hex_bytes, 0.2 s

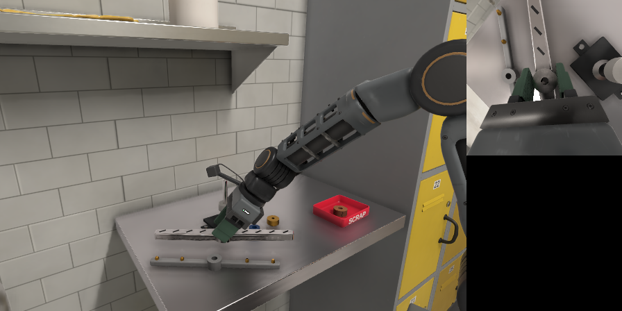R -27 354 599, -62 79 2, 2 -1 100, 40. Base. Camera 400, 0 29 96, 100 1 0

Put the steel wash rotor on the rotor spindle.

9198926898D87FD6EEAC7800800800
